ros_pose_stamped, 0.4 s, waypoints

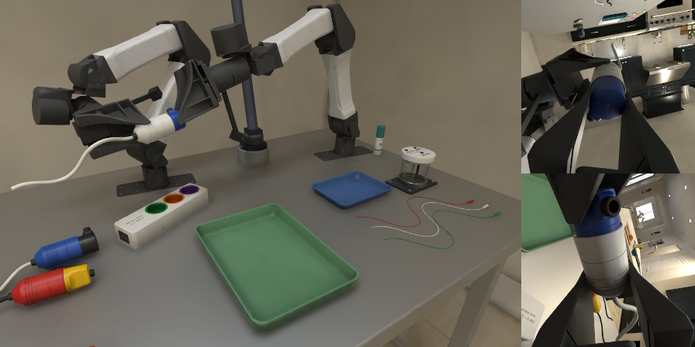R 252 -311 205, 92 38 -13, 17 -9 98, 41. L 231 -247 212, 34 -91 -24, 90 24 37, 35. Camera 856 -334 386, -83 35 -43, 38 92 0
right_pose: {position: {x: 0.2523, y: -0.3107, z: 0.2046}, orientation: {x: 0.462, y: 0.591, z: 0.576, w: 0.325}}
right_gripper: {position: 0.0407}
left_pose: {position: {x: 0.2314, y: -0.2471, z: 0.2124}, orientation: {x: 0.564, y: 0.548, z: -0.247, w: 0.566}}
left_gripper: {position: 0.0354}

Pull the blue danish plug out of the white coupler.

right_pose: {position: {x: 0.2536, y: -0.3145, z: 0.2016}, orientation: {x: 0.466, y: 0.594, z: 0.565, w: 0.332}}
right_gripper: {position: 0.0307}
left_pose: {position: {x: 0.2303, y: -0.2424, z: 0.2109}, orientation: {x: 0.563, y: 0.550, z: -0.248, w: 0.565}}
left_gripper: {position: 0.0256}
